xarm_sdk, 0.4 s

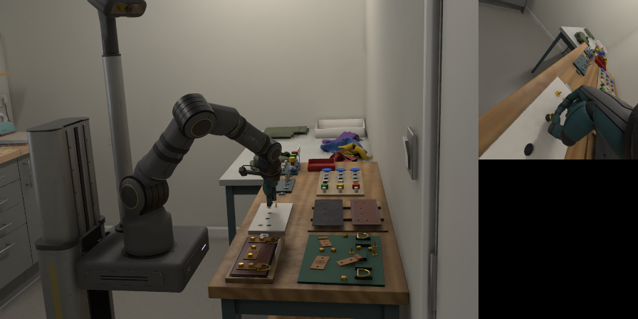R 349 286 32, 0 -12 -99, 0 99 -12, 0, tips 15 32 90, 16 45 91, 6 38 54. Base. Camera 585 -1309 546, -19 96 -22, 98 19 -6
arm.set_servo_cartesian([348.8, 285.7, 31.6, -172.8, 0.1, -179.7])
arm.set_gripper_position(0)
arm.move_thumb(14.6, 32.3, 89.9)
arm.move_index(15.8, 44.9, 91.4)
arm.move_middle(5.8, 37.8, 53.9)
base.move(0.0, 0.0, 0.0)

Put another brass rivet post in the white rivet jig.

arm.set_servo_cartesian([349.8, 285.8, 25.4, -172.8, 0.1, -179.7])
arm.move_thumb(15.1, 34.2, 88.9)
arm.move_index(16.6, 42.8, 89.9)
arm.move_middle(5.8, 37.3, 54.5)
